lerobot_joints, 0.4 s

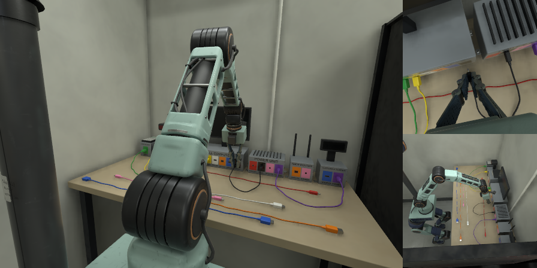R joints -3 33 1 87 -3 42 6, 659 29 58, 31 -1 -95, -1 -100 1, 11. Torso joints 263. Base. Camera -218 -155 363, 91 37 -19, 38 -92 2
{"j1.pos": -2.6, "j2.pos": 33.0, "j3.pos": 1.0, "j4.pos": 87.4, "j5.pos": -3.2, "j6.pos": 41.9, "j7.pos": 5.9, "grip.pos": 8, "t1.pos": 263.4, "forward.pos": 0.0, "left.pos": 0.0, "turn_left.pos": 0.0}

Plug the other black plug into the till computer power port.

{"j1.pos": -2.6, "j2.pos": 33.7, "j3.pos": 1.0, "j4.pos": 86.2, "j5.pos": -3.1, "j6.pos": 42.2, "j7.pos": 5.8, "grip.pos": 0, "t1.pos": 263.4, "forward.pos": 0.1, "left.pos": 0.0, "turn_left.pos": 0.0}
